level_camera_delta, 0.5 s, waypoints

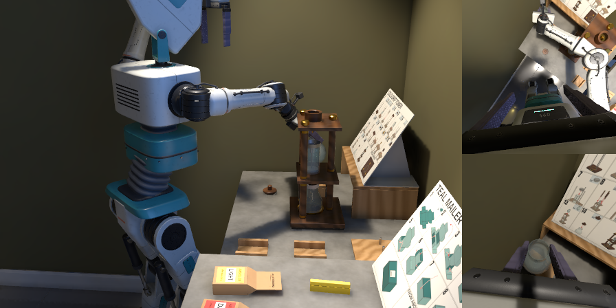R 349 650 1957, 65 70 28, 38 0 -92, 53. L -63 205 1772, 0 100 0, 61 0 -79, 128. Base. Camera 1555, -1 34 94, 100 3 0

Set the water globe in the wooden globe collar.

R481325407500508500492 L499500500 B500500500
